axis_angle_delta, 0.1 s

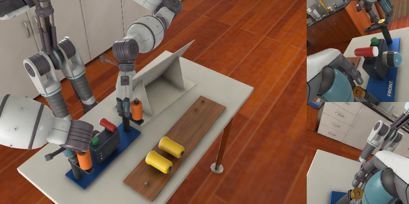R 480 -369 151, 1 0 -100, -93 37 0, 25, tips 21 34 153, 34 80 154, 9 80 153. L 478 -70 154, 0 0 -100, -66 75 0, 30, tips 22 -33 153, 33 -83 155, 9 -83 154. Base. Camera 1124 -718 1080, -43 57 -70, 80 60 0

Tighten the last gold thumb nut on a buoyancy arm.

right position: 0.0 0.1 0.0; rotation: -0.43 0.56 -0.71 0.7; gripper: 2.5; thumb: 0.0 -0.1 0.1; index: -0.1 -0.2 0.1; middle: 0.0 -0.2 0.2
left position: 0.0 0.0 0.0; gripper: 2.9; thumb: 0.0 0.0 0.0; index: 0.0 0.0 0.0; middle: 0.0 0.1 0.0
base: 0.0 0.0 0.0
